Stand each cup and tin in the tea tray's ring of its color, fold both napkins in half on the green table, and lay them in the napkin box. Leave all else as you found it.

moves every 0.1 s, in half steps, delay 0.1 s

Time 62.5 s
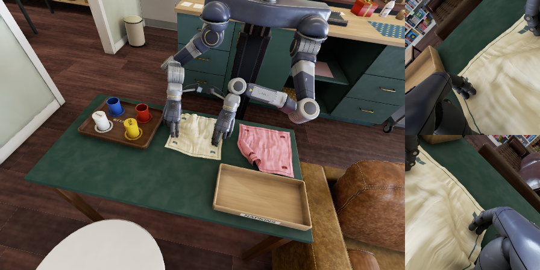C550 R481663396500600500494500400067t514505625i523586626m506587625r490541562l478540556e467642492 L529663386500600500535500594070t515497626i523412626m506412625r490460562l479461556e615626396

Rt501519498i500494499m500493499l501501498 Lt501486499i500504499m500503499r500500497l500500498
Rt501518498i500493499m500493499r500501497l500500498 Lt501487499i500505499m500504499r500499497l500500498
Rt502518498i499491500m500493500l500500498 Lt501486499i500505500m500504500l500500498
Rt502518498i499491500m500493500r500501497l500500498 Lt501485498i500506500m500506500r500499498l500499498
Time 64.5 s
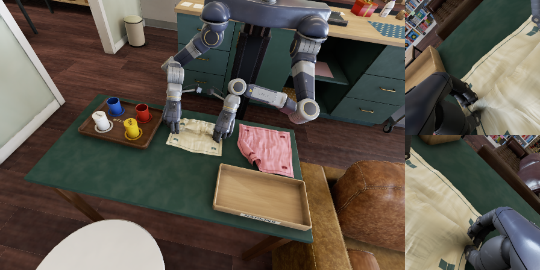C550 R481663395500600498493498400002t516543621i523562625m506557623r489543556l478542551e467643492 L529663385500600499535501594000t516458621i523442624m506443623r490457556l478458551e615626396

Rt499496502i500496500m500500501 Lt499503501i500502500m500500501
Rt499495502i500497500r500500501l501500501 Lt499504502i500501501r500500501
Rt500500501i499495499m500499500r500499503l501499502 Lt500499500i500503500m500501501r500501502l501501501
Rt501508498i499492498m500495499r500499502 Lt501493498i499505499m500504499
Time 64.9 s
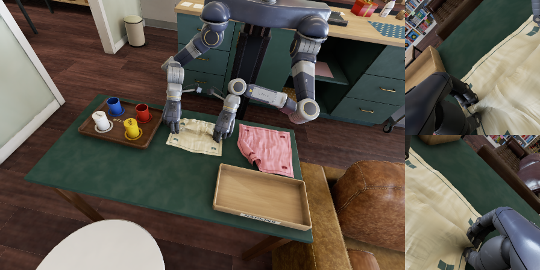C550 R481663395500600498493498400006t516539623i524562626m506557624r490543556l478542552e467643492 L529663385500600499535501594003t516461622i523443625m506443624r490457556l478458551e615626396

R503506504t501512496i499490497m500494498l500499500 Lt501489496i499507498m500506498r500499500
Ri499490497m500494498r500501499l500501499 L499502504r500499499l500499499
R503504504t501510496i499492497r500501498 Lt501491497i499507498m499505498
Rm499494498l500501499 Lr500500499
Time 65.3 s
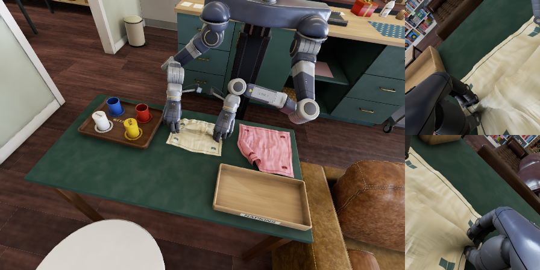C550 R481663395500600498493498400000t516543622i524558625m507556624r490543557l478541552e467643492 L529663385500600499535501594000t516459622i523444625m507445624r490457557l478459551e615626396

R503502504 Lt501490496
L500500502i499507497m500505498
hold
R502502502
R502494502 L498492502e497490494
R503480504e484486493 L498478502
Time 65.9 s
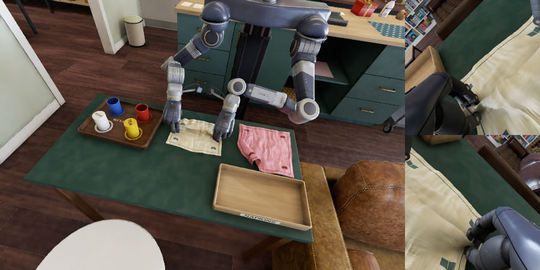C550 R481663395500600499494499400000t516543622i524557624m506555624r490543556l478542551e467643492 L529663385500600500535500594000t516459622i524445625m506446624r490457556l478458551e615626396

R504470501i499493498m500494497 L500468502
R504466501 L500464502
R504472501 L500472502
R502484502i498493498 L502486502
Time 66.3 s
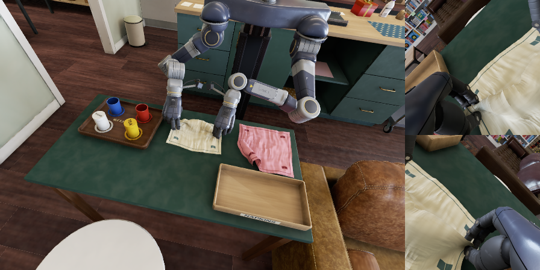C550 R482656395500600499494499400000t516542622i524557625m506555624r490543556l478542551e463639489 L528656386500600500535500594000t517458622i524445625m506446624r490457556l478458551e613622394

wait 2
Rt501511496
R502498502 L502498502
R504484511500498500500 L504484511500502500500
R507466525500496500500m500494498 L507466525500504500500
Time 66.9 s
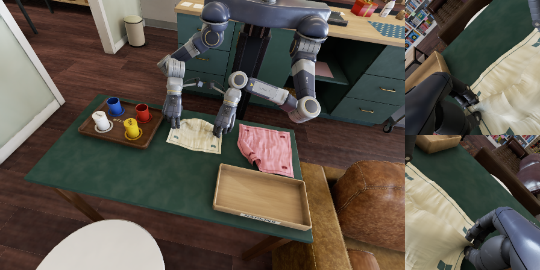C550 R482656395500600499494499400000t516542622i523557625m506555624r490543556l478542551e463639489 L528655386500600500535500594000t517458622i524445625m506446624r490457556l478458551e613622394

R509452535500496500500 L509454535500504500500
R509446539500496500500i499492497 L510448541500504500500e486478492
R509444539502496500500m499493497 L508444539500506500500e484472491
R511444537502494500500 L507444537e480474492
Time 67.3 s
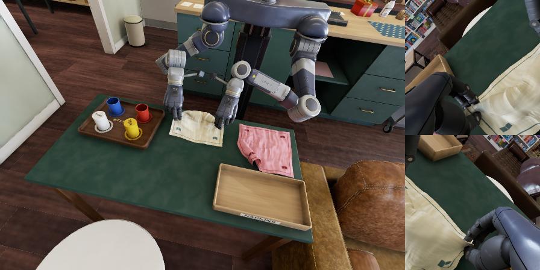C550 R483646402500600499497499400000t516542623i524557625m506555625r490543556l478542551e461636491 L530646392500600499538501593000t517458622i524445625m506446624r490457556l478458551e611619393

R510442533 L508442533502504500500e480470492
R510440529 L508440529e485446485
R508448521 L506448521e489436484
R504462511 L504462511e495440487
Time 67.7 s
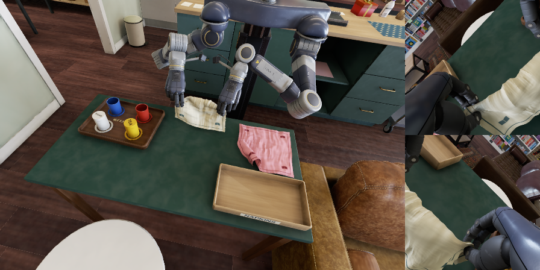C550 R485633409500600500499500400000t516542623i524556625m506554625r490543556l478542551e455629491 L531633399500600500541500591000t517458622i524445625m506446624r490457556l478458551e607610390

R499500494 L501500494e512458490
R496538478 L498538478500500500500e523486494
R496554466 L496554466e526508497
R494552460 L494554460
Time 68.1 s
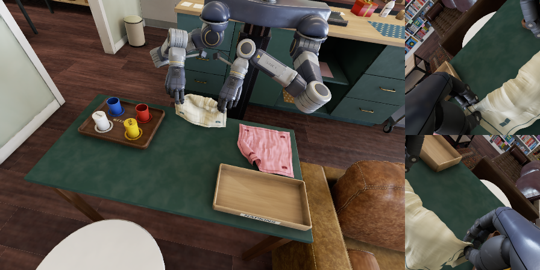C550 R485633408501600500499500400000t516542623i524556625m506554625r490543556l478542551e455628489 L531633399500600500541500591000t517458622i524445625m506446624r490457556l478458551e609602388

R492548457 L494550456
R491546455 L491546455
R493546454e507512484 L491544455e514532508
R494546456 L491546455
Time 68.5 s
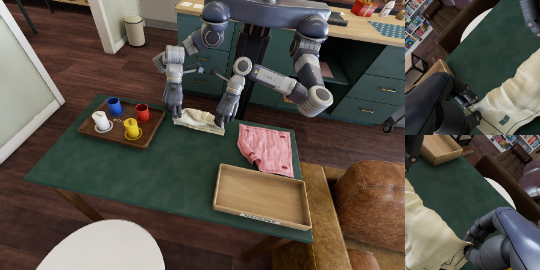C550 R483646397501600500499500400000t516542623i524556625m506554625r490543556l478542551e458634486 L528646387500600500541499591000t517458622i524445625m506446624r490457556l478458551e614608389

R492546457 L493546454
R491544455 L493546454
R491540451 L491542453
R491538451 L491538451
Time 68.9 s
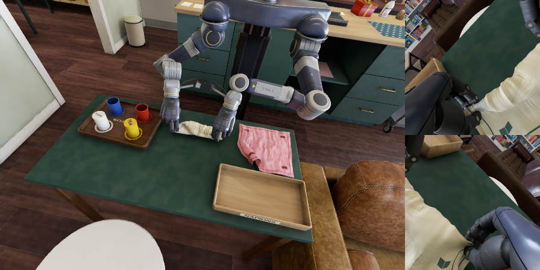C550 R480656387501600500499500400000t516542623i524556625m506554625r490543556l478542551e460636480 L526656377500600500541499591000t517458622i524445625m506446624r490457556l478458551e615613390

R492528457 L491528455
R493516465 L495518464e498498498
R496506478 L498506480
R501500494 L501500494
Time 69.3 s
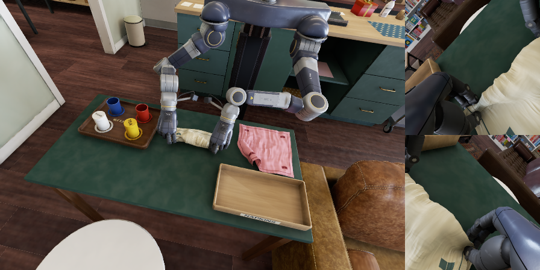C550 R478662377501600500499500400000t516542623i524556625m506554624r490543556l478542551e460636475 L524662368500600500541500591000t517458622i524445625m506446624r490457556l478458551e615614390

hold
hold
Lt500490497
Rt500507497i498496498m500497498r500500501l501499501 Lt500495499i499503499m500501499r500500501l500501501
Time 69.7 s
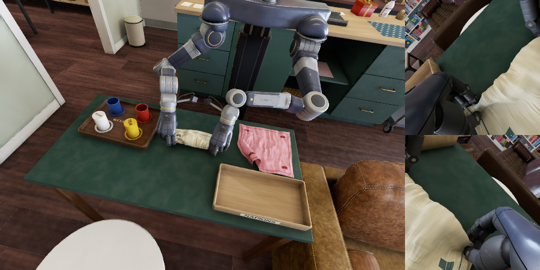C550 R478662377500600500499500400000t516542623i524556625m506554624r490543556l478542551e460636475 L524662367500600500541500591000t517458622i524445625m506446624r490457556l478458551e615614390

Rt499495500i499504500m501505500r500500504l501497503 Lt499505501i500496500m500494501r500500504l501503503
Rt499487502i500509501m501511501r500499506l501498507 Lt499513502i500490501m500489501r500501506l501502507
Rt499485502i500510501m500512501r500499504l500499504 Lt498515502i500489501m500488501r500501504l500501505
Rm500508501r500499503l500500502 Lm500493501r500501503l500500503
Rt500496500i500502500m500503500r500500502l500500502 Lt500504501i500498500r500500502l500500502
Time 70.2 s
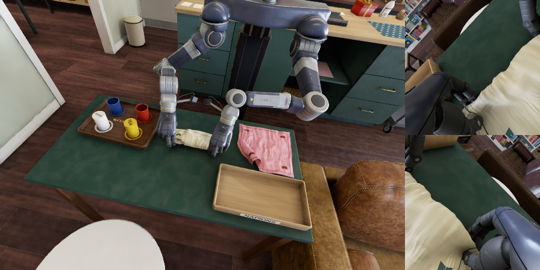C550 R478662377500600500499500400021t515530624i523565626m506565625r490542562l478539557e460637475 L524662367500600500541500591021t515471624i524435625m506435625r490458562l478461557e615614390

Rt500499500r500500502 Lt500501500r500500502
Rr500500502 Lr500500502l501500502
Rl501500501
Rr500499501 Lr500501501
Rr500499501 Lr500501501
hold
R502496502t500497500i500504500m500503500r500499501 L502496502t500503500i500496500m500497500r500501501
R502478502t500488500i500512500m500512500e489484494 L502478502t500512500i500488500m500488500
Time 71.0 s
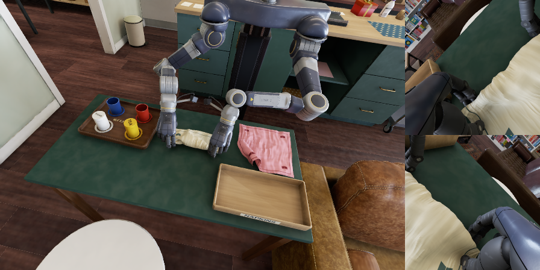C550 R478662377500600500499500400025t515527624i524566626m506567625r490541565l479539559e460636475 L524662367500600500541500591024t515473624i524434625m506433625r490459565l479461560e615614390

R504454501t500480500i500520500m500519500 L504454501t500520500i500480500m500480500
R525436501t500475500i500524500m500524500 L527438501t500525500i500476500m500476500
R551432502t500480500i500519500m500519500 L553434502t500520500i500481500m500481500
R578456503 L580454503500498500500e568486495
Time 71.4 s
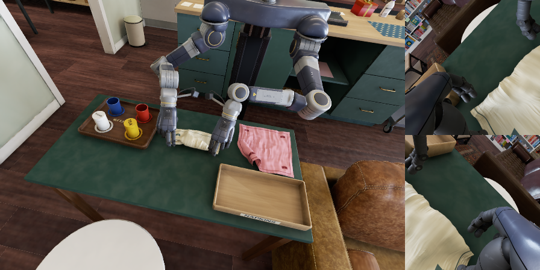C550 R480654377501600500499500400063t515508625i524586626m506586625r490540566l479539559e457632472 L526654367500600500541500591063t515492625i524414626m506414626r490460566l479461560e616610389

R596484502500502502500 L598486504500496500500e591502505
R604500502500504500500 L606502502e599512516
R604504502m500501500 L606504502500498500500e601516526
R603504505500502500500 L606504502500496500500e598514534
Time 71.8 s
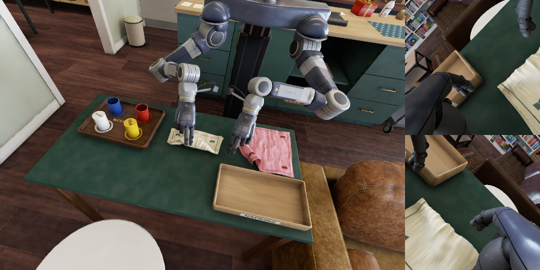C550 R500648377500600500498500400086t515496625i524597626m506597625r490540566l479539559e459631462 L546648368500600500539501592085t515504624i524403626m506403626r490460566l479461560e635610390

R603504505500504500500 L606504502e598512542
R604504502 L607504504500498498500e595510551
R604504502500502500500 L607504504502496498500e593506558
R602502503498502500500 L606504502e590506568
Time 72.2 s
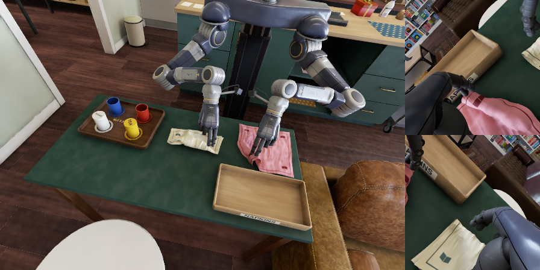C550 R523649378500600500495500400086t515496625i524597626m507597625r490540566l479539559e466631447 L570649368500600499537501593085t515504624i524403626m506403626r490460566l479461560e658613399

R601504505498502500500 L604504502500498500500e586506579
R601504505500502500500 L604504502500496500500e577504585
R598504504500502500500 L600504503e570502588
R578502503500502500500 L582504503500498500500e549498574
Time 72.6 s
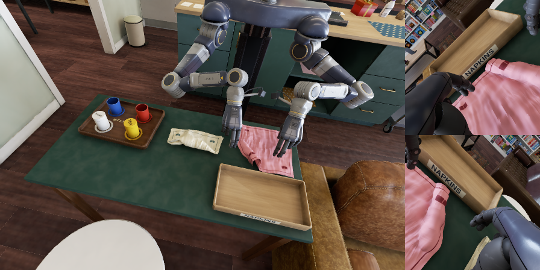C550 R548651378500600499494499400086t515496625i524597626m507597625r490540566l479539559e483629428 L596651368499600499534501594085t515504624i524403626m506403626r490460566l479461560e680615422

R556500504500502498500 L558502503
R527500501 L529500503
R506500501
L498498500
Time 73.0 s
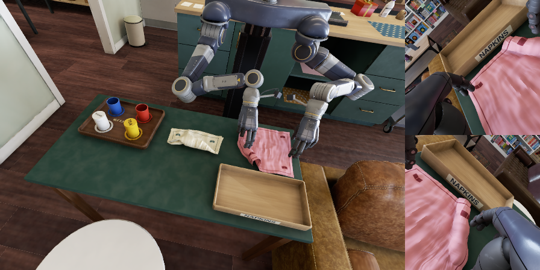C550 R559651379500600499492499400086t515496625i524597626m507597625r490540566l479539559e489629424 L607651368499600499534501594085t515504624i524403626m506403626r490460566l479461560e685614430

R498500502
hold
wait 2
R496500503 L496498503
hold
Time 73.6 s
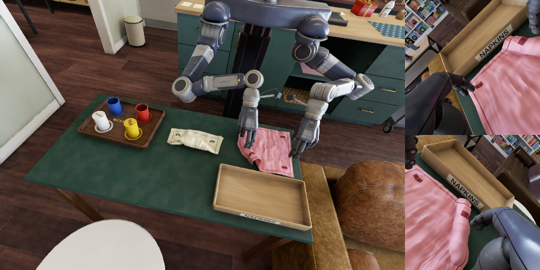C550 R559651378500600499492499400086t515496625i524597626m507597625r490540566l479539559e489629424 L607651368499600499534501594085t515504624i524403626m506403626r490460566l479461560e685614430

hold
R498498502
hold
R498498500500498500500 L498500502
R495500497504490501500 L498506502
R493500495508484500500 L498510502500502500500
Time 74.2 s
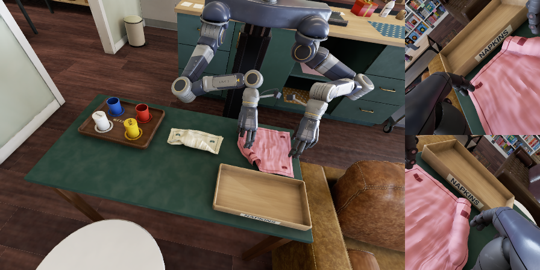C550 R558651378500600500494500400086t515496625i524597626m507597625r490540566l479539559e489629424 L607651368499600499534501594085t515504624i524403626m506403626r490460566l479461560e685614430

R491500494508482500500e480490504 L498512502
R491502494508480500500 L496512503500502500500
R491502494510478500500 L496512503500504500500
R492500491510478500500 L498514502
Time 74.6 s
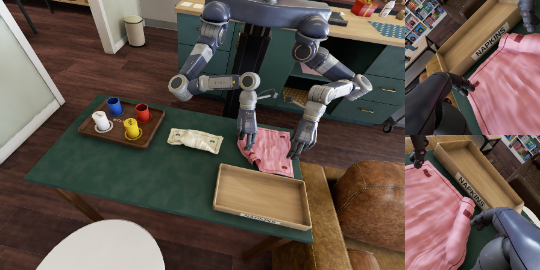C550 R556652377499600507509507401086t515496625i524597626m507597625r490540566l479539559e486627425 L606654369499600500535500594085t515504624i524403626m506403626r490460566l479461560e685616430

R492500491508480500500 L498514502500502500500
R493502493508480500500 L498514500500504498500
R493502493509480502500 L498512500
R495502493509480502500 L498512502498502500500
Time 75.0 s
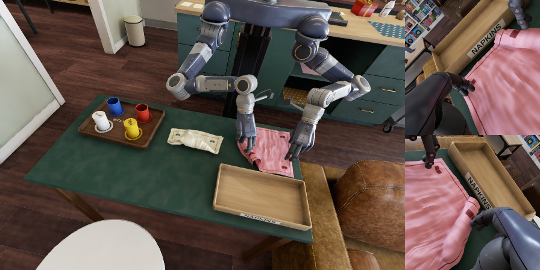C550 R555652375497599514525514404086t515496625i524597626m507597625r490540566l479539559e484626425 L606658368500600500538500593085t515504624i524403626m506403626r490460566l479461560e684617431

R501502494509482502500 L498514502
R511504492504488501500 L498512502500502500500
R521506492502494500500 L498510502
R525506493 L498510502
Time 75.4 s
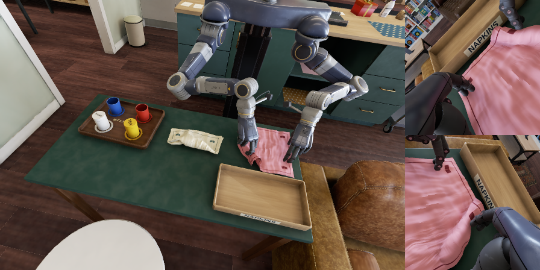C550 R557653373493598519536520409086t515496625i524597626m507597625r490540566l479539559e485624423 L606661368500600499539501592085t515504624i524403626m506403626r490460566l479461560e684619433

R527508493 L500508502
R525510493e518494486 L500506502
R524514495 L498504502
R521516494 L498504502
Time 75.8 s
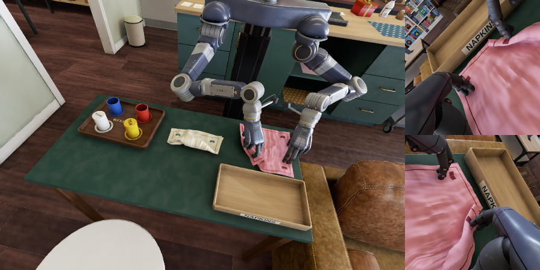C550 R562655371493598519536520409086t515496625i524597626m507597625r490540566l479539559e489623421 L606663368500600499539501592085t515504624i524403626m506403626r490460566l479461560e684620433

R520516496
R516516497 Lm500499500
R510516498 L498504502
R504514499
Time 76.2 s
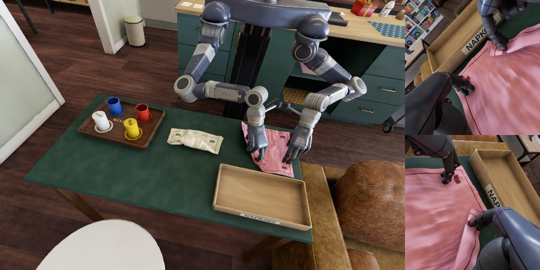C550 R566660370493598519535520409086t515496625i524597626m507597625r490540566l479539559e493624419 L606663368500600499539501592085t515504624i524403626m506403625r490460566l479461560e684621434

Lt501500500
hold
Ri500501499
hold
R496502503 Lm501499500
R490502502500504502500
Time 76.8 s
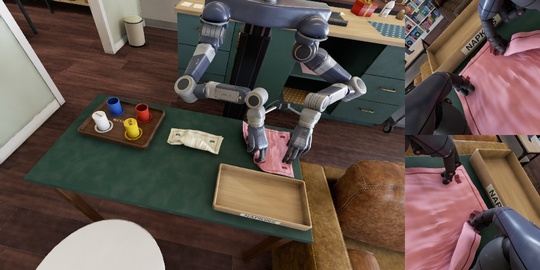C550 R567660370493598518535519408086t515496625i523597625m506597625r490540566l479539559e493625420 L606663368500600499539501592086t514504624i524403626m506403625r490460566l479461560e684621433

R484504501502508502500i501500500m500501500
R480504500502510500500m499501500 Lm501498500
R477504498502510500500 Lt502500500
R477504498502510502500
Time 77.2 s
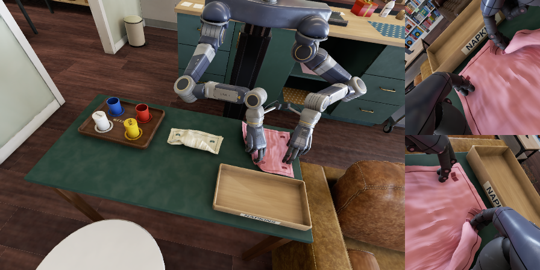C550 R565660369494598518532519407087t515496625i524598625m508598625r490540566l479539559e492625420 L606663368500600499539501592085t515504624i524403626m507403625r490460566l479461560e684621433

R478502500502510502500i499499501m498500501
R478502500502510502500 Lm500499501
R477504498500510502500
R477504498500510502500m497500501
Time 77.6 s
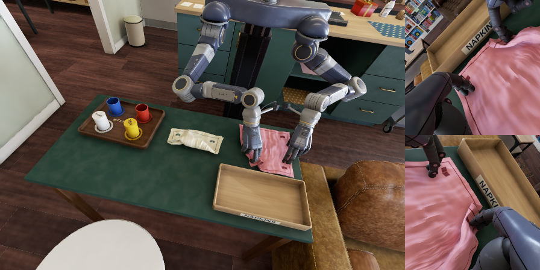C550 R561660369495598519526519405087t515496625i524597626m507598625r490540566l479539559e490626422 L606663368500600499539501592086t515504624i524403626m507403625r490460566l479461560e684621433

R478504500502512500500
R478504500502512500500 Lm500498500
R477504498502510502500e490496502
R477504498502510502500 Lt500501500
